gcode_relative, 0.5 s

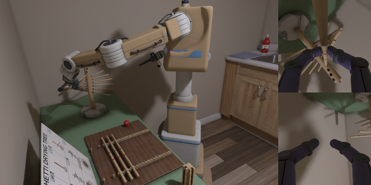R 359 -256 285, 89 11 -44, -7 99 11, 19, tips 0 -18 146, 0 17 147. L 607 298 297, 54 -61 -58, 78 11 62, 4, tips 0 11 146, 0 -10 146. Base. Camera -72 1108 654, 29 -87 -39, -95 -30 -5

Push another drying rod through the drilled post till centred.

T1 G91 G1 X0.0 Y0.0 Z0.0 A0.0 B0.0 C0.0 S19.1
T2 G91 G1 X1.6 Y-8.9 Z0.3 A0.0 B0.0 C0.0 S0.0
